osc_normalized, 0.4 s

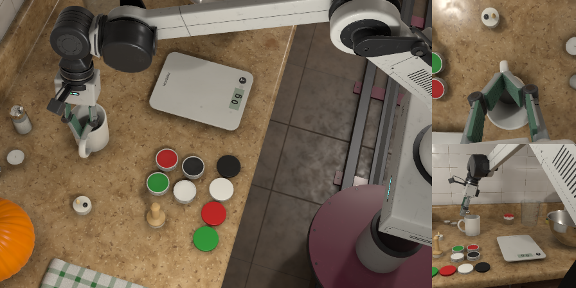R 833 254 114, -5 31 -95, 99 16 0, 0. Camera 460 773 1236, 8 -46 -89, -96 -28 6

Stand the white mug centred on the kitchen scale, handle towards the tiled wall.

[0.000, 0.000, 0.000, 0.000, 0.000, 0.000, 0.40]
